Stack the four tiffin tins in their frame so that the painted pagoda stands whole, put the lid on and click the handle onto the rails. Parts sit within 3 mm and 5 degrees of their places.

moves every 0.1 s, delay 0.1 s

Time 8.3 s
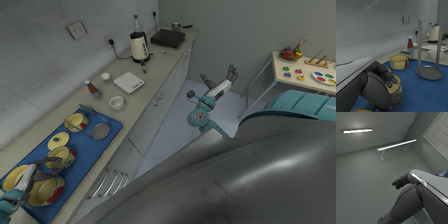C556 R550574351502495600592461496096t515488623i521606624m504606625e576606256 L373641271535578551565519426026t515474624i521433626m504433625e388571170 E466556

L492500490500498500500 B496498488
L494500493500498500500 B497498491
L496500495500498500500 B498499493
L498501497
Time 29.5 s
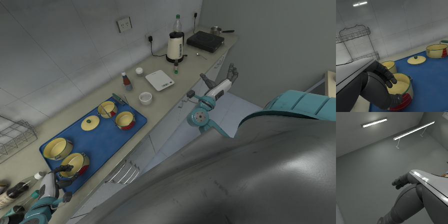C556 R550573351502495600592461496096t515488623i521606624m504606625e576606256 L393641264507585552582525448026t515474624i521433625m504432626e380561177 E466556

L500520500
L500519500
L500515500t500498501i500502501m500503500
L500510499t500496501i500504501m500506500
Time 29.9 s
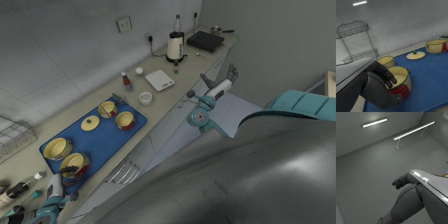C556 R550573351502495600592461496096t515488623i521606624m504606625e576606256 L393649264507585552582525448026t515474624i521433625m504433626e382566180 E466556

L500505500t500496500i500504500
L500502500t500494500i500507500m500506500
Lt500494500i500507500m500506500
Lt500495500i500506500m500506500
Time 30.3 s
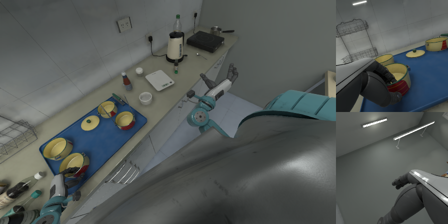C556 R550573351502495600592461496096t515488623i521606624m504606625e576606256 L393651264507585552582525448015t515469625i521439626m504439626e382568181 E466556

Lt500495500i500507500m500506500
Lt500494500i500507500m500506500
Li500507500m500506500
Lt500494500m500504499
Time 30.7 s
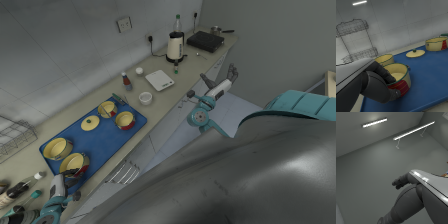C556 R550573351502495600592461496096t515488623i521606624m504606625e576606256 L393651264507585552582525448002t515463625i521446627m504446626e382568181 E466556

Lt501490497i499509497m500504498
Lt504471486i498521490m501509494
Lt507456471i497532481m501515490
Lt508453466i496535477m501517489
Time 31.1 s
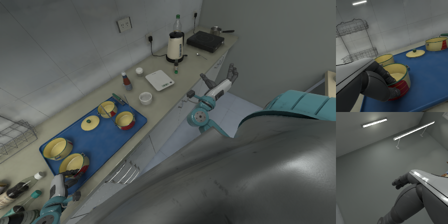C556 R550573351502495600592461496096t515488623i521606624m504606625e576606256 L393651264507585551582524448000t515461625i521448626m504448626e382567181 E466556

Lt508453467
Lt507454468i496535478m501517490
hold
L500499500
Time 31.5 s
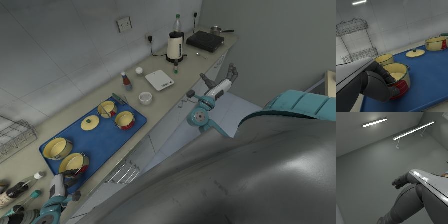C556 R550573351502495600592461496096t515488623i521606624m504606625e576606256 L393651264507585551582524448000t515460624i521449626m504449625e382568181 E466556

L500494500
L501487501
L507478505500501501500
L514470510500502501500
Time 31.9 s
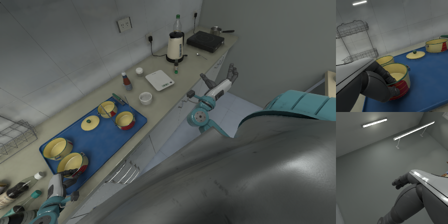C556 R550573351502495600592461496096t515488623i521606624m504606625e576606256 L393647264507586551582524448000t515460624i521449626m503449625e382566180 E466556

L523467516500504500500e495491506
L531468521501505500500
L536470524501505501500
L537472526501505501500
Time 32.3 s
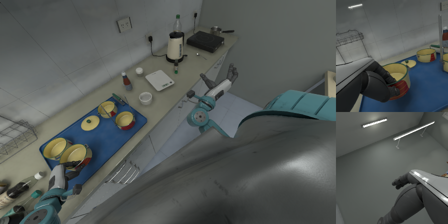C556 R550573351502495600592461496096t515488623i521606624m504606625e576606256 L404634271510585551578525443000t515460624i521449626m503449625e380563182 E466556

L538473527501505500500e501511530
L538474527501504500500e502512535
L538475527501504500500e504513538
L538475527501504500500e507513540
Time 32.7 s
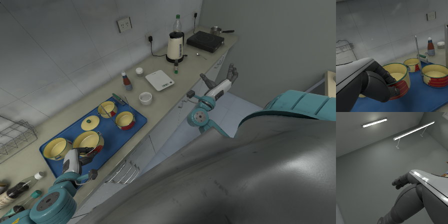C556 R550573351502495600592461496096t515488623i521606624m504606625e576606256 L420623282513585551574526438000t515460624i521449626m503449625e380568194 E466556

L537474527501505501500e509510542
L537473527500505501500e511508544
L535472528501505500500e512504545
L533470528501506500500
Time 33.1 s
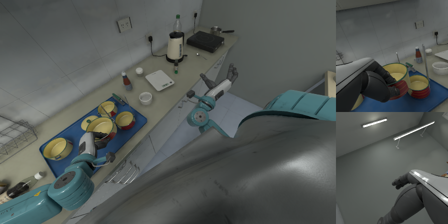C556 R550573351502495600592461496096t515488623i521606624m504606625e576606256 L436612294516585550570527434000t515460624i521449626m503449625e384573212 E466556

L528467529501507501500
L523465530501508501500
L512466530502510501500e500479523
L501471529502510500500e494475512
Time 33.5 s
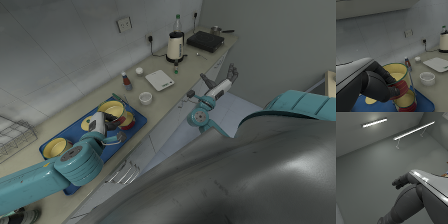C556 R550573351502495600592461496096t515488623i521606624m504606625e576606256 L447598306520585549562528427000t515460624i521449626m503449625e388570228 E466556

L494481522501507500500
L492492515501504500500
hold
L498500502
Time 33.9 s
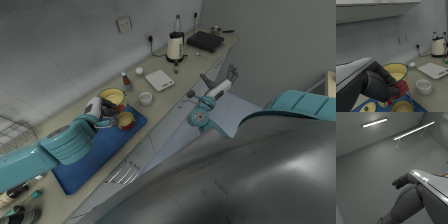C556 R550573351502495600592461496096t515488623i521606624m504606625e576606256 L446592315525584548555529422000t515460624i521449626m503449625e386563232 E466556

hold
L500500500
L500500501500500500500
L497502504499500499500
L494504509498499498500
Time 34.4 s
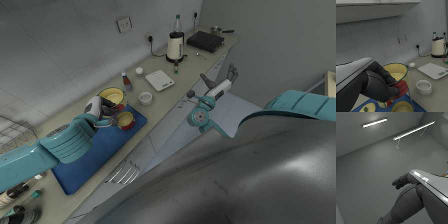C556 R550573351502495600592461496096t515488623i521606624m504606625e576606256 L445592316525584548555529422000t515460624i521449626m503449625e386563231 E466556

L491505514497498497500
L490506516498499497500
L489506516499499498500
L489507514e500497502
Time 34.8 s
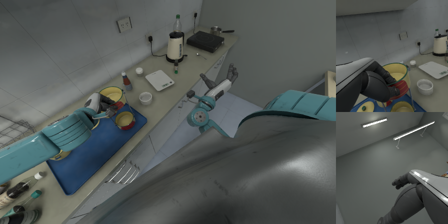C556 R550573351502495600592461496096t515488623i521606624m504606625e576606256 L442594321528585546557524422000t515460624i521449626m503449625e387563232 E466556

L493509510500500500500
L497513504
L500515501
L500515500
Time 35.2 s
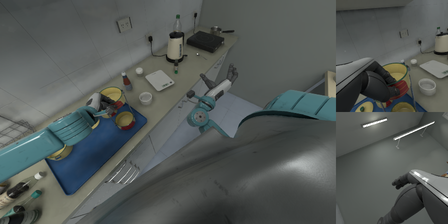C556 R550574351502495600592461496096t515488623i521606624m504606625e576606256 L439599325528585545558523422000t515460624i521449626m503449625e387563232 E466556

L500514500
L500512499
L500506499
hold
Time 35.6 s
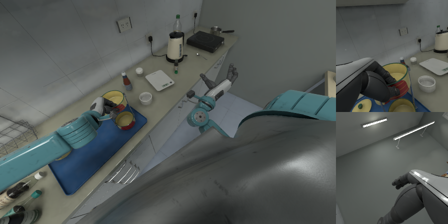C556 R550574351502495600592461496096t515488623i521606624m504606625e576606256 L439605325528585545558523422000t515460624i521449626m503449625e388567231 E466556

L500500500
hold
L500501500
L500505500
L500512500
L500523500e504509498
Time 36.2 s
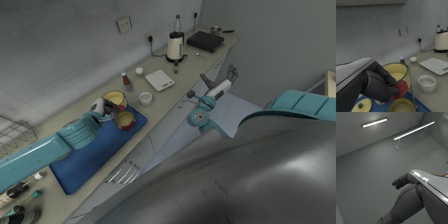C556 R550573351502495600592461496096t515488623i521606624m504606625e576606256 L439606325528585546558523422000t515460624i521449626m503449625e388568231 E466556

L500532500e506513497
L500538499e508518496
L500541499e510520495
L500541500
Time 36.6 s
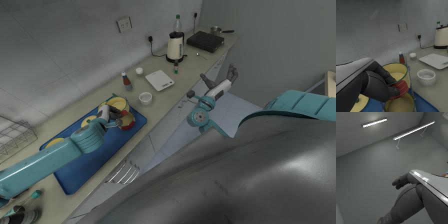C556 R550573351502495600592461496096t515488623i521606624m504606625e576606256 L439618325528585545558523422000t515460624i521449626m503449625e391573230 E466556

L500538500
L500529499
L500520499
L500513500
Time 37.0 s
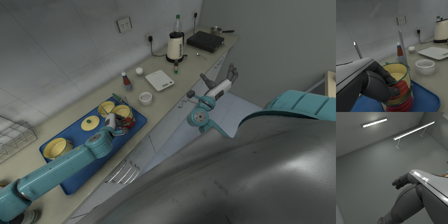C556 R550573351502495600592461496096t515488623i521606624m504606625e576606256 L439634325528585545558523422000t515460624i521449626m503449625e396581228 E466556

L500509500500500500500t504463479i497528484m502514492
L500505500t501486495i499510496m501505498
Lt500501500i500499500m500499500
Lt500501500i500499500
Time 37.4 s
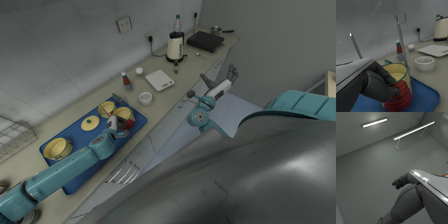C556 R550573351502495600592461496096t515488623i521606624m504606625e576606256 L439638325528585546558523422000t515460624i521449626m503449625e397583228 E466556

Lt500501500i500498500m500498500
Lt500502500i500498500m500498500
Lt500505499i500493499m500493499
Lt500512499i500486498m500488499
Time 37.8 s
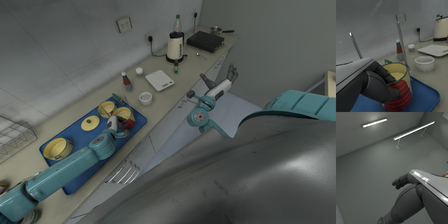C556 R550573351502495600592461496096t515488623i521606624m504606625e576606256 L439638325528585545558523422002t515463624i521446626m503446626e397583228 E466556

Lt500512500i500487499m500488500
Lt500507500i500491500
Lt500502501i500497501m501496501
Lm501499500
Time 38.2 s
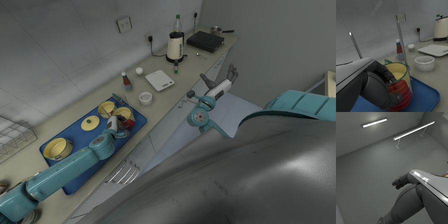C556 R550573351502495600592461496096t515488623i521606624m504606625e576606256 L439639325528585545558523422025t515474624i521433625m503434625e398583228 E466556

hold
hold
L500493500e496494503
L500486500
L500480499
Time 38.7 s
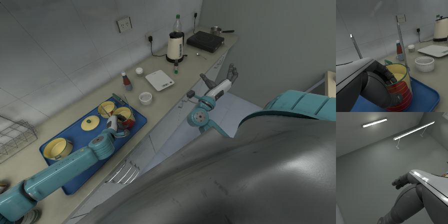C556 R550573351502495600592461496096t515488623i521606624m504606625e576606256 L439636325528585546558523422026t515474625i521432626m504433625e397582228 E466556

L501478495
L502480486500499500500
L501486477500498499500e490496485
L488491473501496498500e486495477
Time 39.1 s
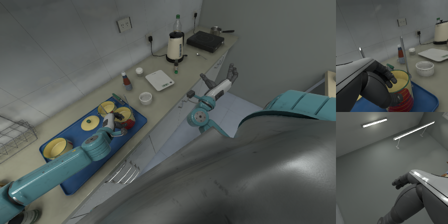C556 R550573351502495600592461496096t515488623i521606624m504606625e576606256 L440628321527585546558523422026t515474625i521432626m504433625e394579227 E466556

L472493475501495498500e483492471
L459497484501494498500e483489471
L451500495501494497500e485487477
L450504509501494498500e490490488
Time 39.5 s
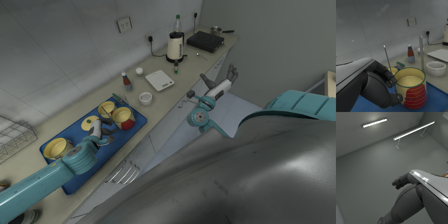C556 R550573351502494600592461496096t515488623i521606624m504606625e576606256 L427626312526583549565522427026t515474625i521432626m504433625e387576216 E466556

L454506521501494498500e497495502
L463509534502493498500e505500517
L474511543502493498500
L486513548501494498500
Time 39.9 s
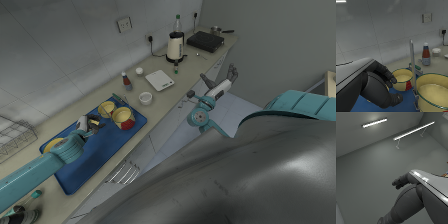C556 R550573351502495600592461496096t515488623i521606624m504606625e576606256 L409629323525581553572522434026t515474625i521432626m504433625e386574216 E466556

L494514550501494498500
L500516547501494498500
L504518541501494498500e533510539
L504516528501495499500e528507529
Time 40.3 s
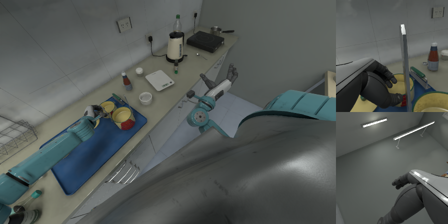C556 R550574351502495600592461496096t515488623i521606624m504606625e576606256 L406635343523579556578519441026t515473625i521432626m504433625e396578232 E466556

L503512515501497500500
L502507506501498500500
hold
hold
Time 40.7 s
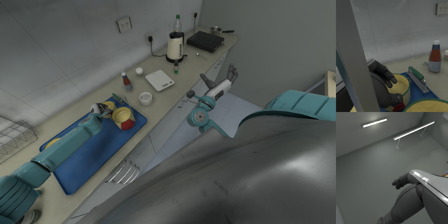C556 R550573351502495600592461496096t515488623i521606624m504606625e576606256 L407640349521579558581520444026t515473625i521432626m504433625e404580241 E466556

hold
L500506500
L500513499
L501519499
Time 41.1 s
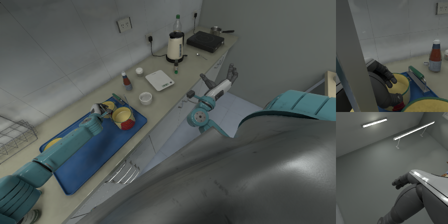C556 R550574351502495600592461496096t515488623i521606624m504606625e576606256 L407641349521579558581520444026t515473625i521432626m504433625e405581241 E466556

L500520500
L500518500
L500515500t500496500i500503500m500503500
L500510500t500494500i500506500m500505500
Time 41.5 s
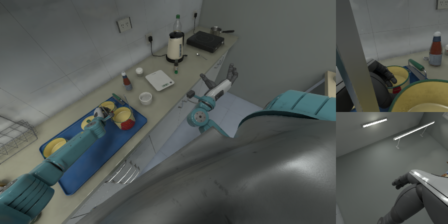C556 R550574351502495600592461496096t515488623i521606624m504606625e576606256 L407649349521579558581520444026t515473625i521432626m504433625e411585242 E466556

L500506500
Lt500495500i500506500m500505500
Lt500495500i500506500m500505500
Lt500495500i500506500m500505500
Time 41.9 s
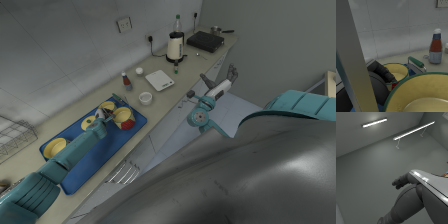C556 R550574351502495600592461496096t515488623i521606624m504606625e576606256 L407651349521578558581520444013t515467625i521439626m504439625e413586243 E466556

Lt500495500i500506500m500505500
Lt500495500i500506500m500505500
Lt500495500i500506500m500505500
Lt500495500m500505500
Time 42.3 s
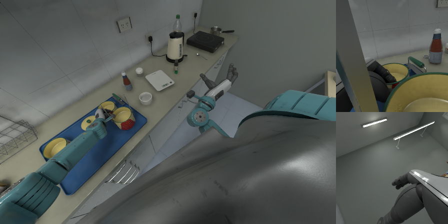C556 R550574351502495600592461496096t515488623i521606624m504606625e576606256 L407651349521579558581520444002t515462625i521445626m504445625e413586243 E466556

Lt500490496i499509496m500503498
Lt503471486i498521490m500509495
Lt507456471i497531481m501514491
Lt508453466i497533478m501516490
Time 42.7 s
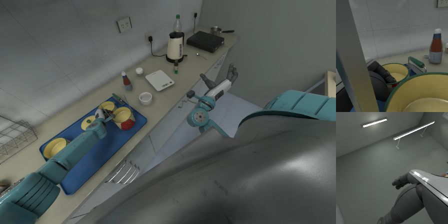C556 R550574351502495600592461496096t515488623i521606624m504606625e576606256 L407651349521579558581520444000t515459624i520448626m504447625e413586243 E466556

Lt508454467i498535478m502517490
Lt508454468
Li497535478
L500499500t507455469
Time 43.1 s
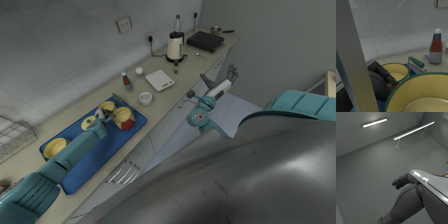C556 R550573351502495600592461496096t515488623i521606624m504606625e576606256 L407651349521579558581520444000t515458624i521447626m504447625e413586243 E466556

L500494500
L499486499
L497472496500502500500e473487491
L494461492500503500500e463480486
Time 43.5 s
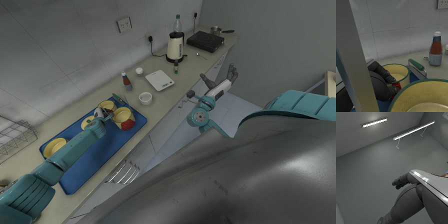C556 R550574351502495600592461496096t515488623i521606624m504606625e576606256 L407647348521579558581520444000t516458624i521447626m504447625e411585242 E466556

L491454486501505501500e459476480
L490451480501506501500e459473475
L490449477501506500500e461470473
L493448476501507500500e465468472
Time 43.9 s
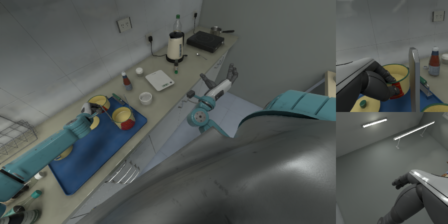C556 R550573351502495600592461496096t515488623i521606624m504606625e576606256 L404628342524578557576521439000t516458624i521447626m504447625e395575234 E466556

L500448478501507501500e472468476
L508447482501507501500e478469481
L519450487501507500500e485472490
L529454493501507500500
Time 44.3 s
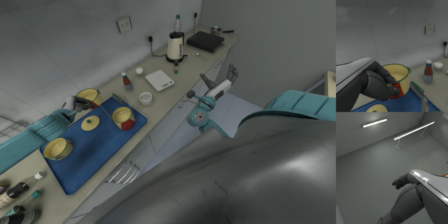C556 R550573351502494600592461496096t515488623i521606624m504606625e576606256 L405606333529578556570522432000t516458624i521447626m504447625e383562224 E466556

L538460500501508501500
L544468504501508501500
L545479506501507501500e506493520
L541490505501507500500e508497520
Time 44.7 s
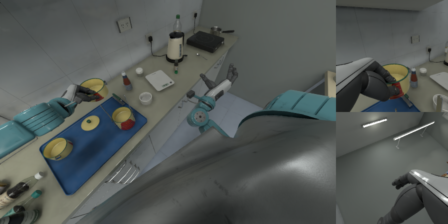C556 R550574351502495600592461496096t515488623i521606624m504606625e576606256 L421591333534577553562524426000t516458624i521447626m505447625e381555226 E466556

L529500502501506500500
L516507499
L506506499500502500500
L502502500
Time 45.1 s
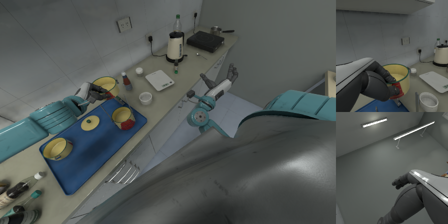C556 R550573351502495600592461496096t515488623i521606624m504606625e576606256 L432591333537577551557524422000t516458624i521447626m505447625e384556232 E466556

L500500500
hold
L500500499
L503502495501499500500
L506504491501498500500
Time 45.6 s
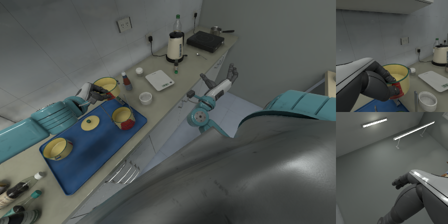C556 R550573351502495600592461496096t515488623i521606624m504606625e576606256 L433592333538577551557524421000t516458624i521447626m505447625e384556232 E466556

L509506487500497499500
L511506484
L511507483
L510507485501499500500e500507495
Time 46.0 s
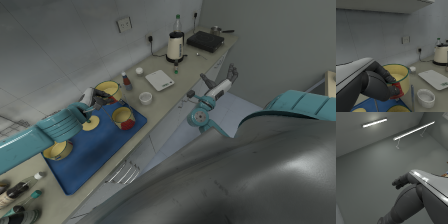C556 R550573351502495600592461496096t515488623i521606624m504606625e576606256 L436594328537577552559524423000t516458624i521447626m505447625e384560230 E466556

L507510490
L504513496500500500500
L501516499
L500515500
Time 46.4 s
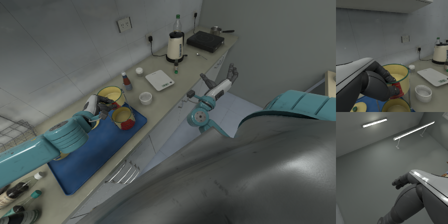C556 R550573351502495600592461496096t515488623i521606624m504606625e576606256 L439598324537577553560524424000t516458624i521447626m505447625e385563228 E466556

L500514499
L500512499
L500507500
hold
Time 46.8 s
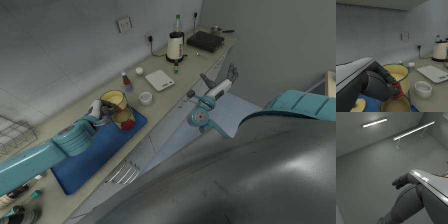C556 R550573351502495600592461496096t515488623i521606624m504606625e576606256 L439604324537577553560524424000t516458624i521447626m505447625e386567227 E466556

hold
hold
L500504500
L500510500
